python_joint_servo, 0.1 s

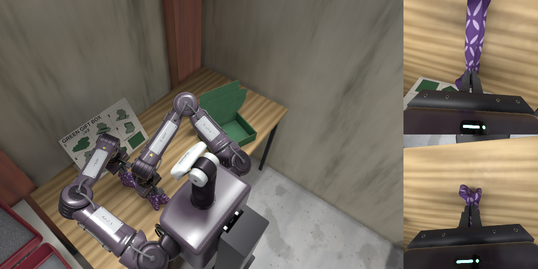R joints 121 5 -113 114 -69 22 11, 353 -11 952, 1 -14 -99, -7 99 -14, 4. L joints 107 11 -113 76 -66 24 -18, 547 4 952, 1 -15 -99, -7 99 -15, 4. Torso joints 707. Base. Camera -177 302 2073, 40 -50 -77, -77 -64 1
right.servo_j([2.105, 0.093, -1.964, 1.993, -1.200, 0.382, 0.195])
right.gripper.move(0.004)
left.servo_j([1.875, 0.190, -1.970, 1.335, -1.157, 0.419, -0.306])
left.gripper.move(0.004)
torso.move(0.707)
base.move(0.000, 0.000, 0.000)

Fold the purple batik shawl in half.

right.servo_j([2.162, 0.105, -1.980, 2.018, -1.227, 0.435, 0.169])
right.gripper.move(0.006)
left.servo_j([1.888, 0.185, -1.951, 1.336, -1.121, 0.437, -0.269])
left.gripper.move(0.006)
